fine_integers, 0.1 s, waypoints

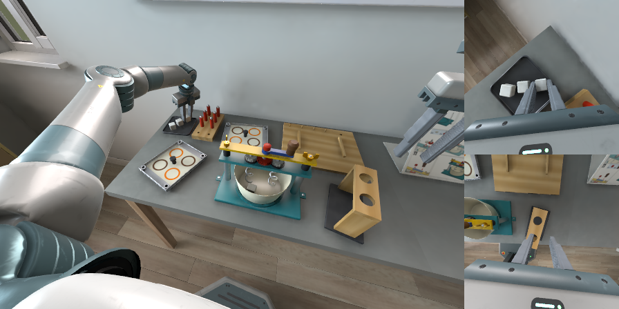R 530 -270 282, 0 0 -100, 0 -100 0, 42. L 793 533 32, 12 27 -96, 91 -41 0, 29. Base. Head 20 46. Camera 132 28 562, 65 24 -72, 34 -94 0
52956,-26952,28232,31401,40,30,4203,79319,53296,3154,-24826,-16062,-3749,2897,0,0,0,3494,8014

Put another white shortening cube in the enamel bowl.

52977,-27027,28215,31412,179,-28,4203,78478,52125,9523,-24836,-16068,-3685,2775,5,20,-11,3471,8014
